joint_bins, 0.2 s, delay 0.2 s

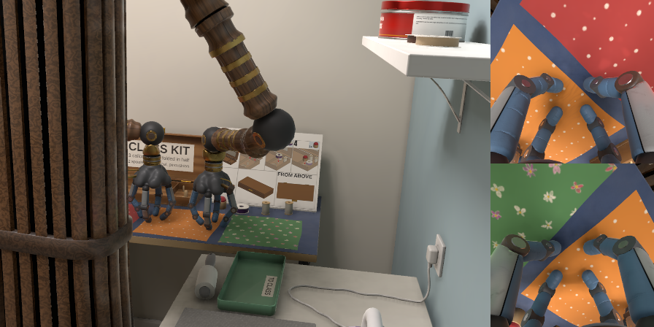R joints 82 36 -125 100 29 -80 -51, 457 -221 18, 0 0 -100, -6 100 0, 54, tips 0 -37 179, 37 0 179, 0 37 179, -37 0 179. L joints 42 31 -111 92 29 -81 -18, 443 -10 19, 0 0 -100, -7 100 0, 54, tips 0 37 179, 33 0 180, 0 -37 179, -32 0 180. Torso joints 572. Base. Camera -1178 -740 673, 94 24 -25, 26 -97 4

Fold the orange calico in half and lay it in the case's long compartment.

128 128 128 128 128 128 128 71 128 128 128 127 128 128 128 128 128 128 128 128 128 128 128 128 128 128 128 71 128 128 128 126 128 128 128 128 128 130 128 128 128 128 128 128
